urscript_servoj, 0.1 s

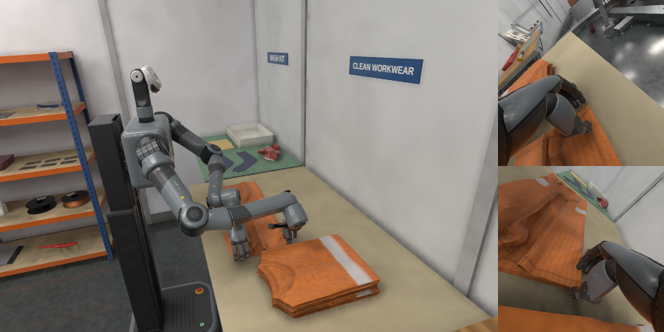R joints 22 50 -19 81 92 -75 -71, 554 -311 24, 2 7 -100, 21 97 8, 38, tips 17 20 123, 26 74 125, 6 74 124, -15 74 121. L joints 62 -8 -87 75 50 -47 16, 334 -329 21, -1 6 -100, -7 100 6, 38, tips 17 -20 123, 26 -74 125, 6 -74 124, -15 -74 121. Torso joints 687. Base. Camera 226 -1308 791, 17 91 -38, 98 -21 -6
servoj([0.3771, 0.8657, -0.3270, 1.4204, 1.6021, -1.3058, -1.2437]) # right
rq_move(155) # right
set_thumb([0.017, 0.020, 0.123]) # right
set_index([0.026, 0.074, 0.125]) # right
set_middle([0.006, 0.074, 0.124]) # right
set_ring([-0.015, 0.074, 0.121]) # right
servoj([1.0789, -0.1458, -1.5244, 1.3105, 0.8723, -0.8267, 0.2860]) # left
rq_move(155) # left
set_thumb([0.017, -0.020, 0.123]) # left
set_index([0.026, -0.074, 0.125]) # left
set_middle([0.006, -0.074, 0.124]) # left
set_ring([-0.015, -0.074, 0.121]) # left
set_torso([0.687])
set_base([0.000, 0.000, 0.0000])

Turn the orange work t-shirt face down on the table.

servoj([0.3687, 0.8625, -0.3292, 1.4201, 1.5972, -1.2976, -1.2462]) # right
rq_move(154) # right
servoj([1.0711, -0.1525, -1.5314, 1.2949, 0.8681, -0.8161, 0.2824]) # left
rq_move(154) # left
set_thumb([0.017, -0.019, 0.123]) # left
set_index([0.026, -0.074, 0.124]) # left
